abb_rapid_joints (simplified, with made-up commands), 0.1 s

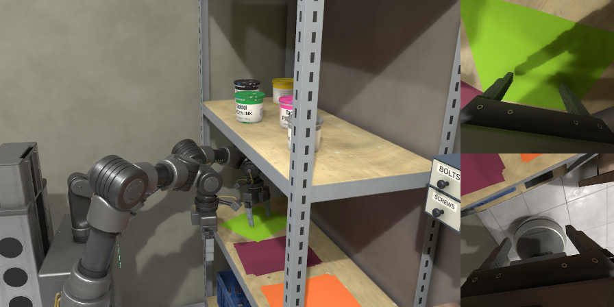R joints 165 3 -132 103 -33 65 -164, 405 -65 731, 0 0 -100, 0 -100 0, 110. L joints 129 3 146 64 60 49 156, 659 348 588, 12 -16 -98, 80 60 0, 94. Torso joints 181. Camera 289 -1191 1407, 15 93 -33, 99 -16 0
T_ROB_R: MoveAbsJ [164.8,3.2,-132.2,103.3,-33.1,65.1,-164.1], v10, fine, tool0;
T_ROB_R: g_MoveTo 110.0;
T_ROB_L: MoveAbsJ [128.5,3.3,145.9,63.5,60.5,48.7,156.1], v10, fine, tool0;
T_ROB_L: g_MoveTo 94.0;
Set_torso [180.6];

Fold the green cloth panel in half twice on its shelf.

T_ROB_L: MoveAbsJ [128.0,3.0,145.5,64.1,60.2,47.7,155.6], v30, fine, tool0;
